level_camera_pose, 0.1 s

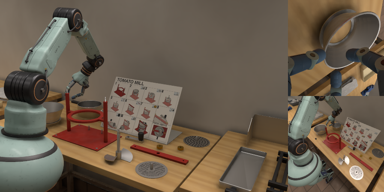R -408 443 1558, -59 81 -5, -81 -59 -8, 35, tips 0 -26 146, 22 13 147, -22 13 147. Base. Camera 616, 1 27 96, 100 -3 0
R398611639441581495419441492035t500500500i500500500m500500500 B500500500

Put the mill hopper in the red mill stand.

R396613640441581495419441492035
